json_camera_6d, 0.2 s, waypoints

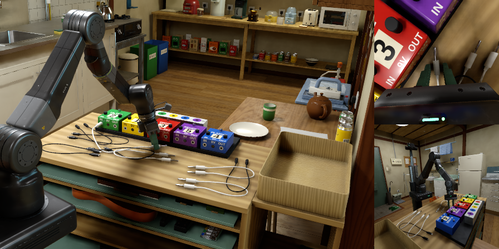R -128 81 1683, 19 88 44, 33 36 -87, 28. Base. Camera 720, 5 -93 -37
{"arm": {"position": [-0.128, 0.081, 1.683], "rotation": [0.925, -0.312, 0.217, 0.327, 0.362, -0.873], "gripper": 0.028}, "base": [0.000, 0.000, 0.000]}

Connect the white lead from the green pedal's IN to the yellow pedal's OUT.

{"arm": {"position": [-0.128, 0.081, 1.684], "rotation": [0.926, -0.311, 0.214, 0.324, 0.364, -0.873], "gripper": 0.000}, "base": [0.000, 0.000, -0.001]}
